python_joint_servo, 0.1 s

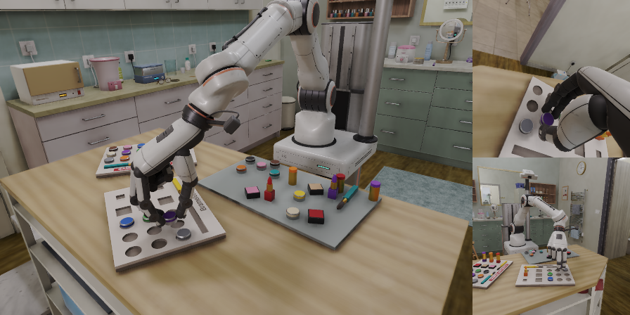R joints -10 35 75 -49 55 47, 803 57 62, -2 0 -100, 84 -55 -1, 21, tips 22 45 176, 34 87 178, 9 87 177, -15 61 79, -31 59 72. Torso joints 423. Base. Camera 1120 524 421, -69 -60 -40, -65 76 -3
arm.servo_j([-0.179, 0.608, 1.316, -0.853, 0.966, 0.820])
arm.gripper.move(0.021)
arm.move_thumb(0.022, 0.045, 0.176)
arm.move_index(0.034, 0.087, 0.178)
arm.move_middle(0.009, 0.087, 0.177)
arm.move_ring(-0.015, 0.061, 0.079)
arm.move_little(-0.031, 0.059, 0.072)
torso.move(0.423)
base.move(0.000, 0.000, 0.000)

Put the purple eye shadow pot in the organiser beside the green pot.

arm.servo_j([-0.141, 0.656, 1.269, -0.841, 0.931, 0.803])
arm.gripper.move(0.006)
arm.move_thumb(0.023, 0.056, 0.173)
arm.move_index(0.033, 0.079, 0.176)
arm.move_middle(0.008, 0.083, 0.176)
arm.move_little(-0.030, 0.059, 0.072)
